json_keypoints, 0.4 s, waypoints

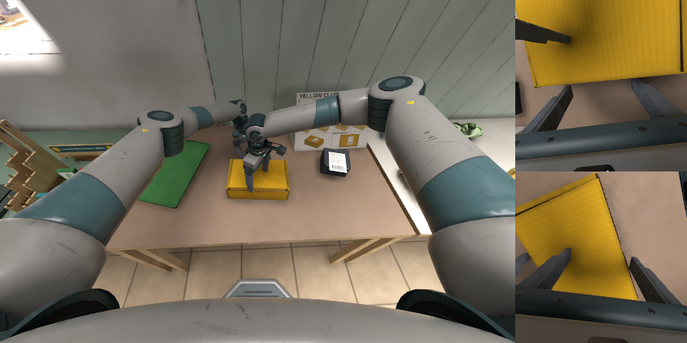R 563 -2 921, -4 -1 -100, -86 51 3, 110. L 705 3 877, -24 -33 -91, 1 94 -34, 110. Base. Head 0 53. Camera 133 0 1545, 60 0 -80, 0 -100 0
{"right": {"points": [568.4, -0.6, 1040.4, 619.0, -34.4, 918.3, 507.1, 31.4, 922.8]}, "left": {"points": [733.6, 42.1, 986.6, 705.5, 63.7, 854.9, 704.2, -58.4, 899.1]}, "base": [0.0, 0.0, 0.000], "head": [0.002, 0.921]}

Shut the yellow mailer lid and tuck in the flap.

{"right": {"points": [567.5, -1.4, 1027.8, 615.5, -33.9, 904.3, 504.0, 31.6, 911.7]}, "left": {"points": [733.3, 42.1, 987.1, 704.8, 63.6, 855.5, 703.9, -58.4, 899.7]}, "base": [-0.1, 0.0, 0.000], "head": [0.003, 0.921]}
